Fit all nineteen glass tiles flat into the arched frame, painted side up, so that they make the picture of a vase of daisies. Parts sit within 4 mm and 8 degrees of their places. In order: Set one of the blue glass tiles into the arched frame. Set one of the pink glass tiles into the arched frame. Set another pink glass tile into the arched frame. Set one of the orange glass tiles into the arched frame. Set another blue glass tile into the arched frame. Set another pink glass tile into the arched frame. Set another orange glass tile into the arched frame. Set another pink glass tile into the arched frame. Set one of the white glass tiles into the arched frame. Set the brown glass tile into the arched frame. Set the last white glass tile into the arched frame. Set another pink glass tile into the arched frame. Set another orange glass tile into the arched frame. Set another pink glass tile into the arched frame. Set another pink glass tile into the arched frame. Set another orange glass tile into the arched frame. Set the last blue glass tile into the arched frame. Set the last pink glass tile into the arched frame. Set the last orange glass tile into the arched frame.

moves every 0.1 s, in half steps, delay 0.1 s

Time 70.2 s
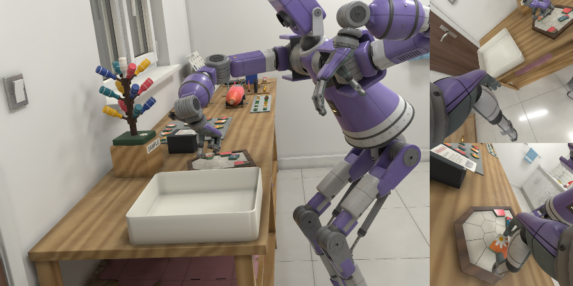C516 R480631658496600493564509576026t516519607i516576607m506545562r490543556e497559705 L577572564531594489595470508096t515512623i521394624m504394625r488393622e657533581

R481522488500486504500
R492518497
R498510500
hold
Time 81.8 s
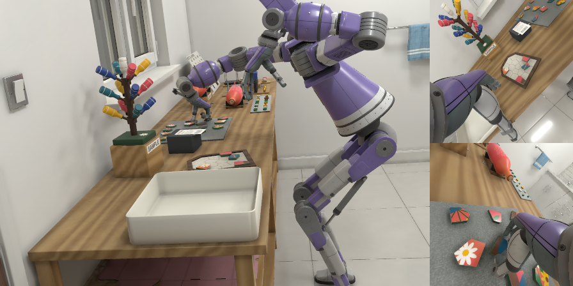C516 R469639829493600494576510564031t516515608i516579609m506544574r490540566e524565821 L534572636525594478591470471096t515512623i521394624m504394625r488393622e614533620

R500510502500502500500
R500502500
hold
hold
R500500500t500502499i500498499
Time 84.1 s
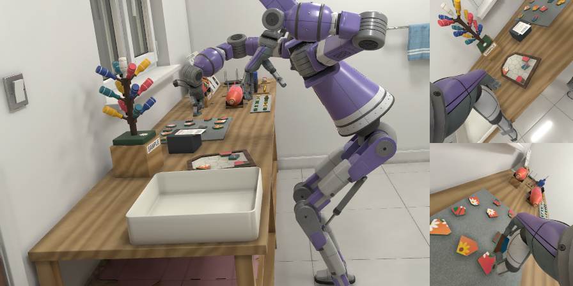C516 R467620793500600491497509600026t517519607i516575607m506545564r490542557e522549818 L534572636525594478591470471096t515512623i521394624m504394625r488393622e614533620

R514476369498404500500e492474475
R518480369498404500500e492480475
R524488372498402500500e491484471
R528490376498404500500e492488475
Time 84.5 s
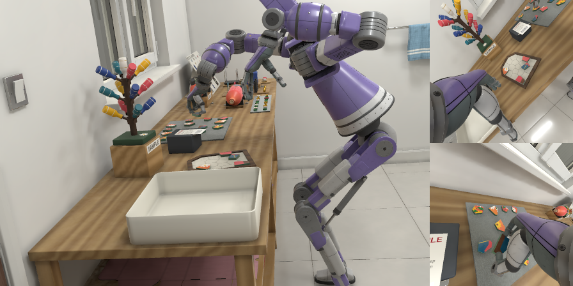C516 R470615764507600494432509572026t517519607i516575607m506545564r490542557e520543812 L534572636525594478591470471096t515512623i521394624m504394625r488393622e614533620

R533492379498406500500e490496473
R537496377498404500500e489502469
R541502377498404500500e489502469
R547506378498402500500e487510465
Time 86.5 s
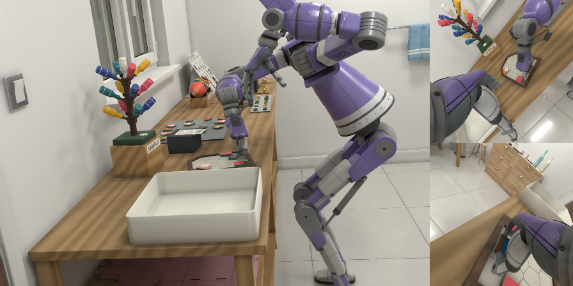C516 R512635676499600509514509401026t517519607i516575608m506545563r490543556e517580768 L534572636525594478591470471096t515512623i521394624m504394625r488393622e614533620

R498504500500498500500
R496508500
R498510500500498500500
R498510500
R498508500
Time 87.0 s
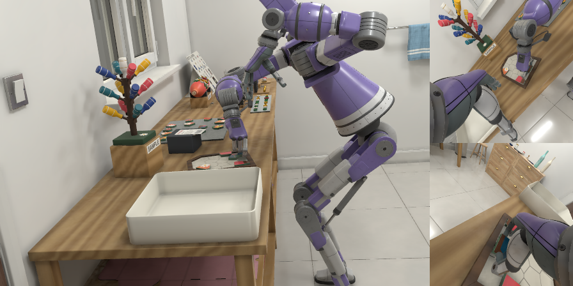C516 R511637676499600509515509402026t517519607i516575608m506545563r490543556e517580768 L534572636525594478591470471096t515512623i521394624m504394625r488393622e614533620

R498506498
R498506498
R500506500e504514498
R500504502e506518501
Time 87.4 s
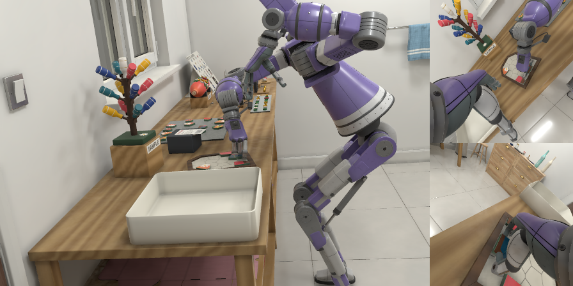C516 R511638676499600509516510402026t517519607i516575608m506545563r490543556e517581767 L534572636525594478591470471096t515512623i521394624m504394625r488393622e614533620

R500504504e506518503
hold
hold
hold
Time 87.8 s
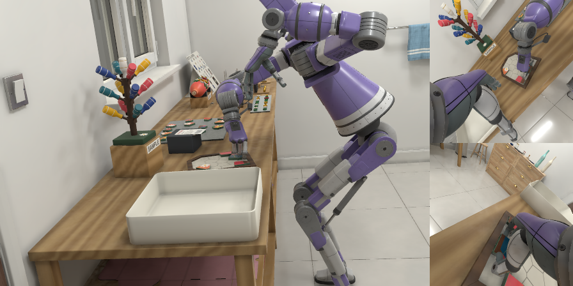C516 R511639676499600509515509402026t517519607i516575608m506545563r490543556e518585768 L534572636525594478591470471096t515512623i521394624m504394625r488393622e614533620

Rt500505499i501495499
Rt499500500i500499500
Rt499499500i500501500
Rt499498500i500502500
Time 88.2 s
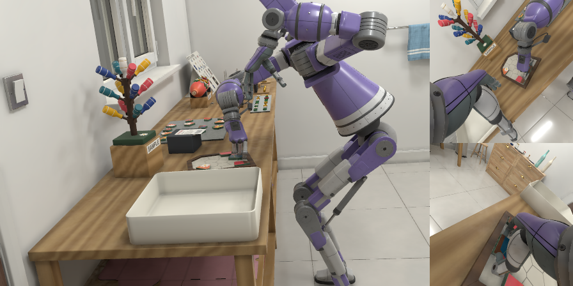C516 R511639676499600509515510402027t516518607i516575608m506545563r490543556e518584768 L534572636525594478591470471096t515512623i521394624m504394625r488393622e614533620

Ri500502500
Rt501499500i500502500m500500501
Rt501499500m500499505r500498504
Rt500499500m500498507r500499505
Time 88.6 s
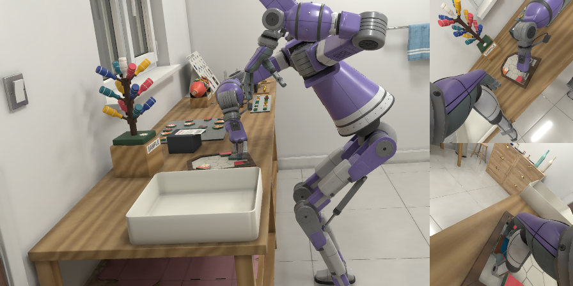C516 R511639676498600509515510402030t516516607i516578608m506545564r490543556e518584768 L534572636525594478591470471096t515512623i521394624m504394625r488393622e614533620

R500494500m500499508r500499505
R500486500m500500506r500499505
R497482508r500499505
R496484524500502500500m500500502r500499504
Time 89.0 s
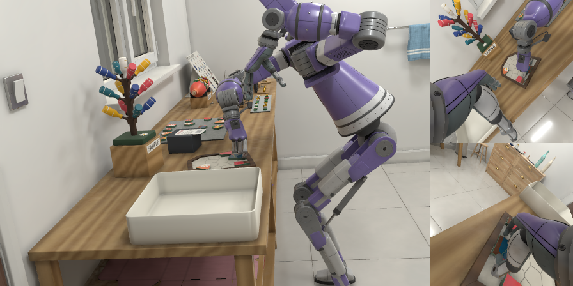C516 R511637676498600509516509402030t516516607i516578608m506544573r490541563e518584768 L534572636525594478591470471096t515512623i521394624m504394625r488393622e614533620

R490484547500506500500
R483484573500508500500
R477486598500510500500
R475488616500512498500e502490613
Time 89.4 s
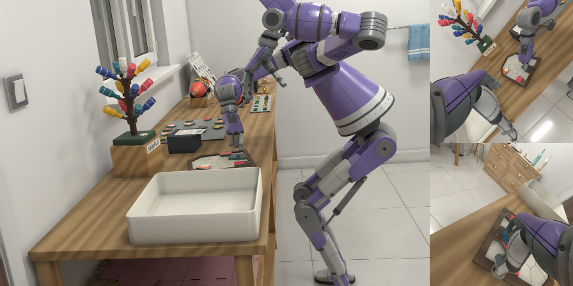C516 R508634688498600509511509401030t516516607i516578608m506543574r490541566e516583778 L534572636525594478591470471096t515512623i521394624m504394625r488393622e614533620

R472488632502512498500
R472490634502512498500
R472492634500514500500
R469492636500514500500e546486615
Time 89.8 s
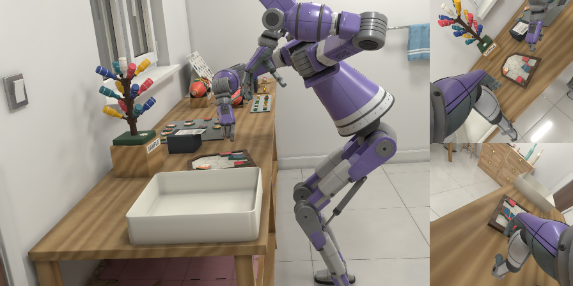C516 R503631713500600510503510400030t516516607i516578608m506543574r490541566e519581803 L534572636524595478591470471096t515512623i521394624m504394625r488393622e614533620

R470494632502512498500e549480601
R470496634502514498500e555482595
R472498634500514498500e560486586
R471498636500514500500e565484578
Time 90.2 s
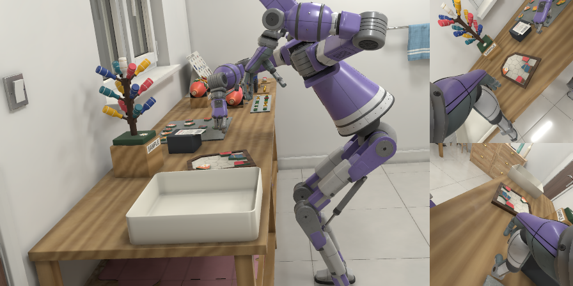C516 R496630746501600509491509401030t516516607i516578608m506543574r490541566e530578827 L534572636525594478591470471096t515512623i521394624m504394625r488393622e614533620

R470498632502512500500
R470502632502512500500
R470504634500514500500
R469504636500514500500
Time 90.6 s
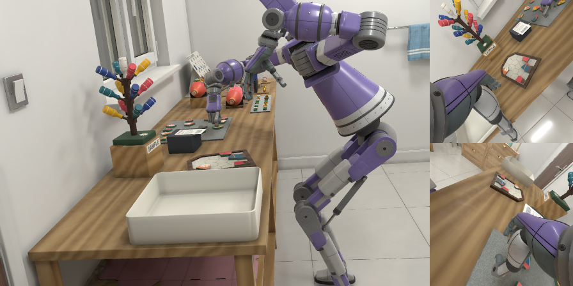C516 R490630775501600509482509402030t516516607i516578608m506543574r490541566e544575842 L534572636525594478591470471096t515512623i521394624m504394625r488393622e614532620

R471504636502514498500e541484530
R472504634502514498500e532482523
R469506636502514500500
R470510634502514500500
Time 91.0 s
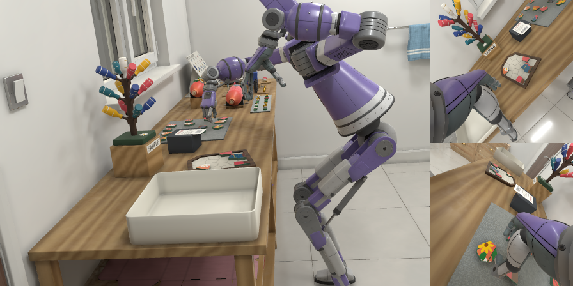C516 R484631804503600509471509405030t516516607i516578608m506543574r490541566e554572848 L534572636525594478591470471096t515512623i521394624m504394625r488393622e614533620

R470510632500514500500
R470512632500514500500
R473510622502512500500
R476508608502510500500
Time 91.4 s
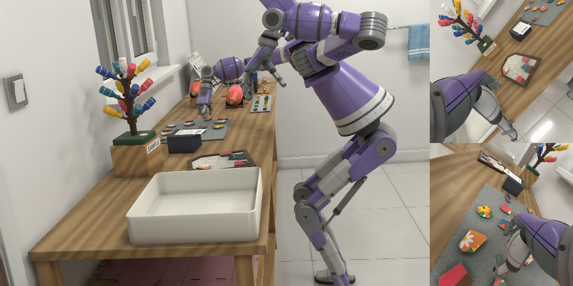C516 R478633833504600508462509408030t516516607i516578608m506543574r490541566e555573849 L534572636524594478591470471096t515512623i521394624m504394625r488393622e614533620

R480506583502508500500e466494479
R485502559502506500500
R491504535504504500500
R497512514
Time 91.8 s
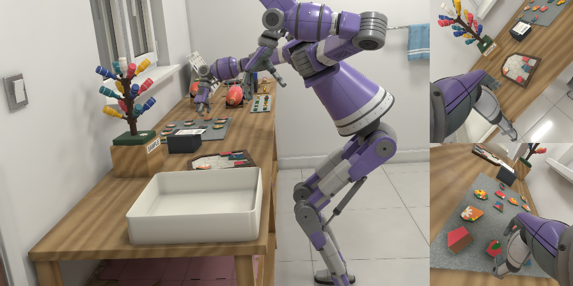C516 R474634849504600508457509410030t516516607i516578608m506543574r490541566e547573844 L534572636524594478591470471096t515512623i521394624m504394625r488393622e614533620

R500514502
hold
R498502500500500500500
hold
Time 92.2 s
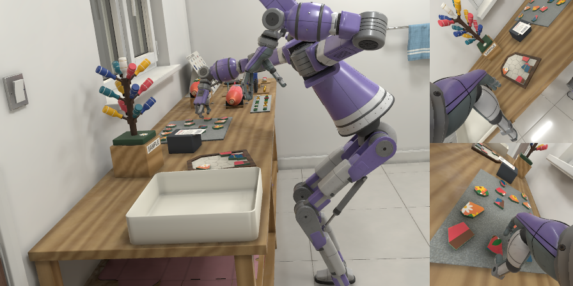C516 R474636850504600509456510411030t516516607i516578608m506543574r490541566e546573843 L534572636525594478591470471096t515512623i521394624m504394625r488393622e614533620

hold
hold
R505510494
R509520493
R509522495
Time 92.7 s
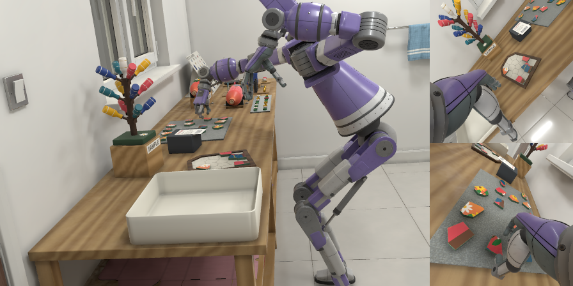C516 R474637850504600509456510411030t516516607i516578608m506543574r490541566e546574843 L534572636525594478591470471096t515512623i521394624m504394625r488393622e614533620

R504516498
R500508500
hold
R500502500
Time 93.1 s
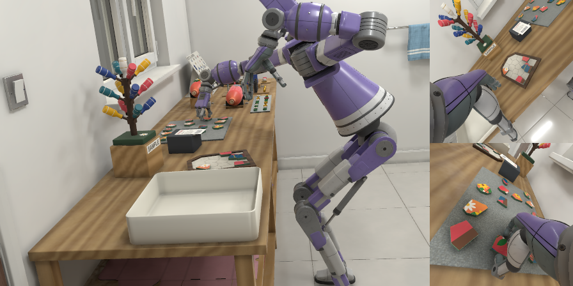C516 R475640849504600509456510411030t516516607i516578608m506543574r490541566e547575844 L534572636525594478591470471096t515512623i521394624m504394625r488393622e614533620

hold
Rt500502499i500497500
Rt500504499i500495500
Ri500495500
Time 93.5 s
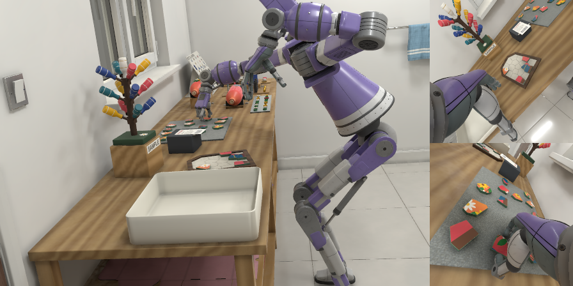C516 R475640849504600509456510411030t516516607i516578608m506543574r490541566e547576844 L534572636525594478591470471096t515512623i521394624m504394625r488393622e614533620

Rt501505500i501495500
Rt501504500i501495500
Ri501495500
Rt500499500i500498500
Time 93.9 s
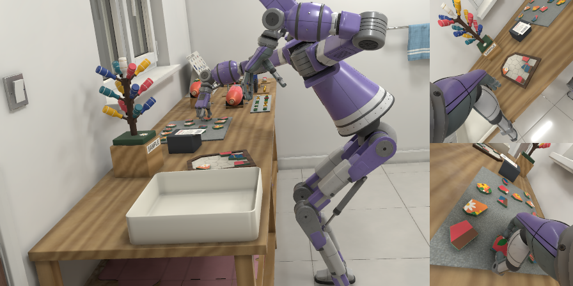C516 R475640849504600509456510411022t516521607i517572608m506543574r490541566e547576844 L534572636525594478591470471096t515512623i521394624m504394625r488393622e614533620

Rt500501499i500497499
Rt500505498i501494497m500500497r500500497
Rt500509497i501492496
Rt500508498m500500497r500500497
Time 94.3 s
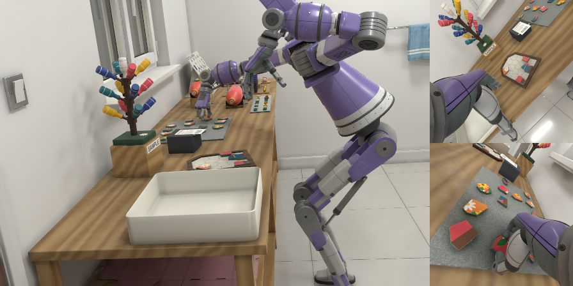C516 R475640849504600509456510411020t517521607i517569607m506544572r490541564e547576844 L534572636525594478591470471096t515512623i521394624m504394625r488393622e614533620

Rt501510497i502490496m500500497r500500497
Rm500500497
R500490500m500500497r500500497
R500478498
